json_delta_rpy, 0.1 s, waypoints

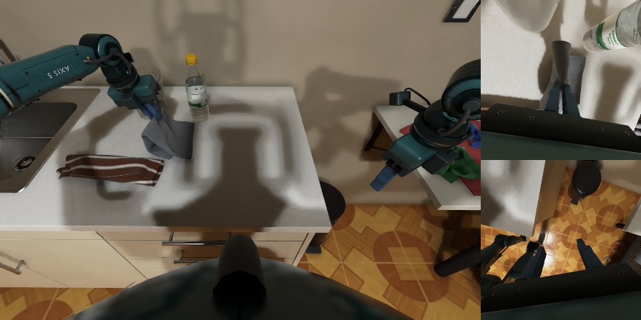R 389 -303 1044, 9 1 -100, 48 -87 4, 61. L 636 240 1011, 21 -22 -95, -7 -98 21, 8. Base. Head 0 48. Camera 108 0 1408, 67 0 -74, 0 -100 0

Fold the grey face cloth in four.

{"right": {"position": {"x": 0.0, "y": -0.2, "z": -0.1}}, "left": {"position": {"x": 4.5, "y": 35.8, "z": -24.0}, "rotation": {"roll": -3.5, "pitch": -0.4, "yaw": -0.4}, "grip": 0.05}, "base": {"forward": -0.3, "left": 0.0, "turn_left": 0.0}, "head": {"pan": -0.5, "tilt": -0.1}}
